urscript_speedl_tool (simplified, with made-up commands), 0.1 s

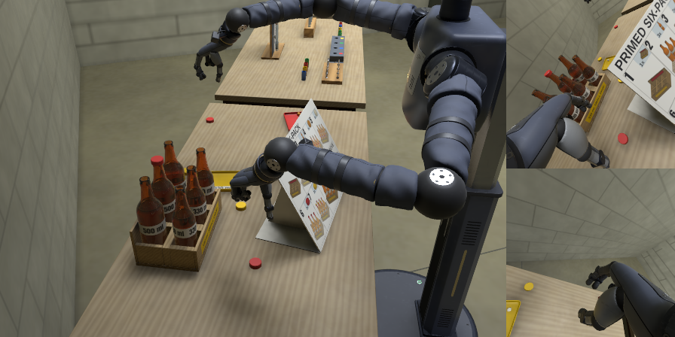R -155 588 1478, 0 100 0, -88 0 47, 44, tips 14 17 124, 24 76 125, 6 77 125, -10 40 66, -22 39 60. L -10 698 918, 1 100 0, 68 0 -73, 93, tips 15 7 124, 23 -100 125, 6 -101 125, -10 -40 66, -21 -39 60. Base. Camera 903, -1 54 84, 100 2 0

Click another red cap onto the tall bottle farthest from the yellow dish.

right: speedl(in_tool([0.000, 0.000, 0.000, 0.00, 0.00, 0.00]), a=5)
right: rq_move(135)
right: set_thumb([0.000, 0.000, 0.000])
right: set_index([0.000, 0.000, 0.000])
right: set_middle([0.000, 0.000, 0.000])
right: set_ring([0.000, 0.000, 0.000])
right: set_little([0.000, 0.000, 0.000])
left: speedl(in_tool([-0.002, -0.006, 0.275, 0.00, 0.00, 0.00]), a=5)
left: rq_move(9)
left: set_thumb([0.000, 0.000, 0.000])
left: set_index([0.000, 0.000, 0.000])
left: set_middle([0.000, 0.000, 0.000])
left: set_ring([0.000, 0.000, 0.000])
left: set_little([0.000, 0.000, 0.000])
set_base([0.000, 0.000, 0.00])
